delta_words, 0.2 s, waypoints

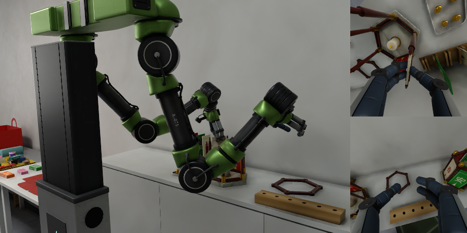R 410 223 1148, 64 58 50, 62 0 -79, 32, tips 0 -25 145, 12 24 147, -12 24 147. L 195 327 1543, 26 96 -4, -26 11 96, 0, tips 0 8 145, 12 -7 146, -12 -8 146. Base. Camera 509, 0 14 99, 100 3 0

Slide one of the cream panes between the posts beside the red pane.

R right 0 tipaway 0 open 1t500501500i500500500m500500500 L down 15 tipaway 0t500486493i500513494m500513494 B500500500
